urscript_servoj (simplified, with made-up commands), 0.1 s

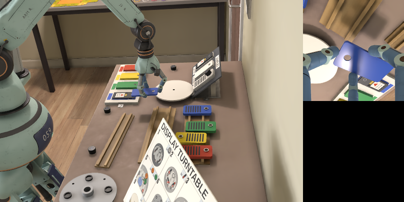R joints -27 38 103 -5 34 -151, 444 226 93, 1 0 -100, -100 -3 -1, 57, tips 0 -36 146, 32 18 147, -32 18 147. Torso joints 309. Base. Camera 658 -982 803, -15 84 -53, 99 12 -10
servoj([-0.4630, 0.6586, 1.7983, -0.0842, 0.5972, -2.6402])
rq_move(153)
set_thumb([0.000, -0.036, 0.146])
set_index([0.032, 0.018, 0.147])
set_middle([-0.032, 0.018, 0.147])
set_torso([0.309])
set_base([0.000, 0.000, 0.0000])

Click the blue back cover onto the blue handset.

servoj([-0.5549, 0.6314, 1.8627, -0.0901, 0.5741, -2.5271])
rq_move(180)
set_thumb([0.000, -0.033, 0.145])
set_index([0.027, 0.016, 0.145])
set_middle([-0.027, 0.015, 0.145])
set_base([0.000, 0.000, -0.0001])
